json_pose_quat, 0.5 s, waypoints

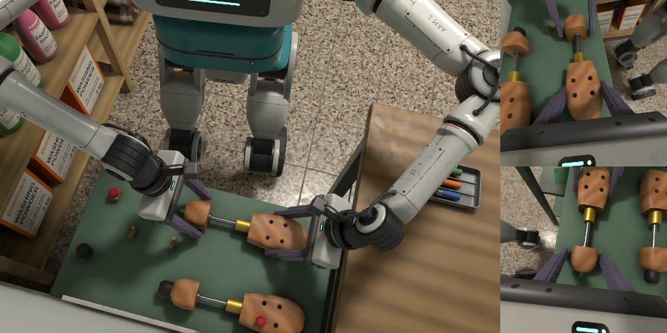R 454 5 25, 7 41 -91, 99 -13 2, 73. L 477 170 19, -8 -58 -81, -99 14 0, 73. Base. Camera 689 103 907, -37 0 -93, -10 99 4
{"right": {"position": [0.454, 0.005, 0.025], "rotation": [0.133, -0.732, -0.647, -0.163], "gripper": 0.073}, "left": {"position": [0.477, 0.170, 0.019], "rotation": [0.233, 0.625, -0.717, 0.203], "gripper": 0.073}, "base": [0.000, 0.000, 0.000]}

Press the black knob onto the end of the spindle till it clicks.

{"right": {"position": [0.471, -0.041, 0.068], "rotation": [0.071, -0.740, -0.662, -0.096], "gripper": 0.050}, "left": {"position": [0.476, 0.169, 0.018], "rotation": [0.233, 0.624, -0.718, 0.202], "gripper": 0.063}}
